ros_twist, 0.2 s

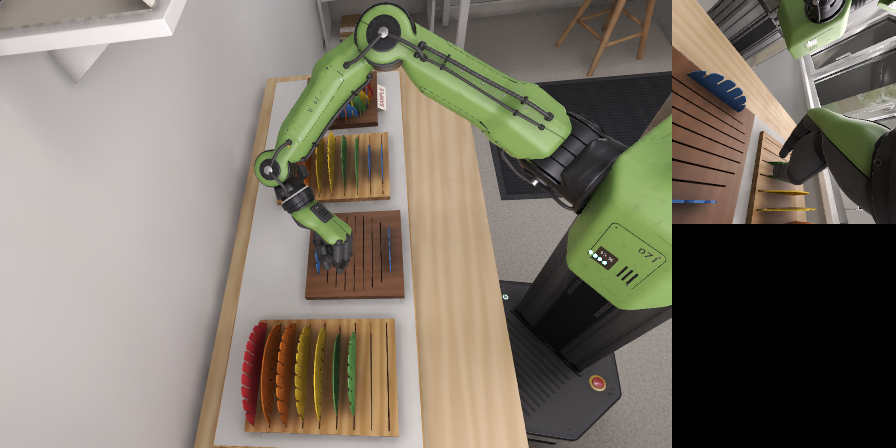R 449 -328 130, 38 35 -86, -51 85 12, 4, tips 15 33 125, 16 61 126, 7 43 74, -10 40 66. Base. Camera 562 21 843, -20 -50 -84, -80 58 -15

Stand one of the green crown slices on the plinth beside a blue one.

twist: {linear: {x: 0.000, y: 0.000, z: 0.000}, angular: {x: 0.00, y: 0.00, z: 0.00}}
gripper: {position: 0.005}
thumb: {thumb_x: 0.000, thumb_y: 0.000, thumb_z: 0.000}
index: {index_x: 0.000, index_y: 0.000, index_z: 0.000}
middle: {middle_x: 0.000, middle_y: 0.000, middle_z: 0.000}
ring: {ring_x: 0.000, ring_y: 0.000, ring_z: 0.000}
cmd_vel: {linear: {x: 0.000, y: 0.000}, angular: {z: 0.41}}
